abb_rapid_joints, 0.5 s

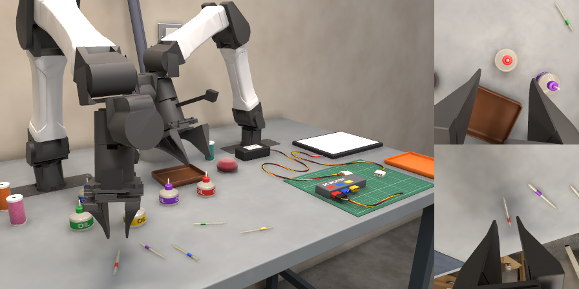R joints 8 20 97 52 99 30, 420 -257 46, 20 -13 -97, 40 92 -4, 26. L joints 75 21 97 62 116 -91, 266 -17 85, 42 11 -90, 25 -97 -1, 66. Camera 957 -415 362, -80 52 -30, 54 84 1
T_ROB_R: MoveAbsJ [7.6,20.2,97.0,52.4,99.0,30.0], vmax, fine, tool0;
T_ROB_R: g_MoveTo 26.4;
T_ROB_L: MoveAbsJ [74.5,20.7,96.6,62.5,115.8,-91.3], vmax, fine, tool0;
T_ROB_L: g_MoveTo 66.0;

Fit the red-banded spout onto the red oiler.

T_ROB_R: MoveAbsJ [7.8,19.0,100.6,48.3,100.0,30.7], vmax, fine, tool0;
T_ROB_R: g_MoveTo 21.4;
T_ROB_L: MoveAbsJ [74.5,21.2,98.2,59.8,115.7,-91.7], vmax, fine, tool0;
T_ROB_L: g_MoveTo 60.0;
